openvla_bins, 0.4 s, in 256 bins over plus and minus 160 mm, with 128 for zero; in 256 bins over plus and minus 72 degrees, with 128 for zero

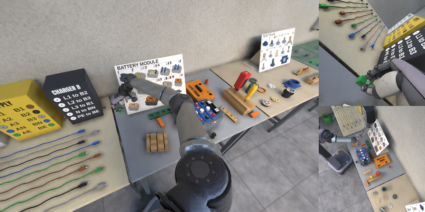R -231 19 730, 0 66 75, -96 21 -19, 9, tips 12 27 105, 20 48 106, 5 50 105, -8 35 48. Base. Head -48 49. Camera 642, 0 -66 -75

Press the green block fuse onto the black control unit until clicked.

128 112 110 128 128 128 0 128 128 128 128 128 128 128 128 128 127 129 127 128 128 128 128 128
